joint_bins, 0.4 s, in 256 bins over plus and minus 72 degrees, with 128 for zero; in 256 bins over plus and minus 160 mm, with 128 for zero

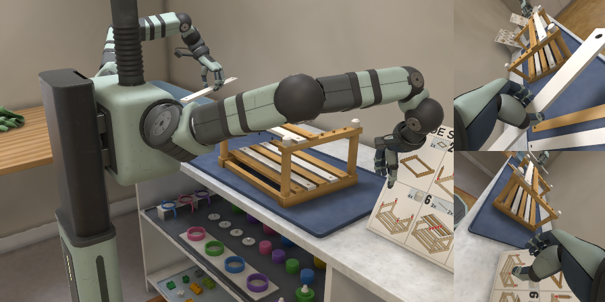R joints 141 59 30 65 65 -61 -144, 468 -452 175, -1 1 -100, 43 90 0, 42, tips 13 12 105, 18 66 105, 3 66 105, -11 67 102. L joints 145 57 37 79 59 -54 -122, 486 366 211, -4 -1 -100, -45 89 1, 25, tips 13 -19 105, 18 -56 106, 3 -57 105, -10 -56 102. Torso joints 678. Base. Camera -333 -1079 634, 48 79 -38, 85 -53 -2

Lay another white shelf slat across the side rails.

128 128 128 128 128 128 128 133 128 128 128 128 128 128 128 128 128 128 128 128 128 130 152 160 120 162 188 34 128 128 128 128 128 128 128 128 128 128 128 128 128 128 128 128
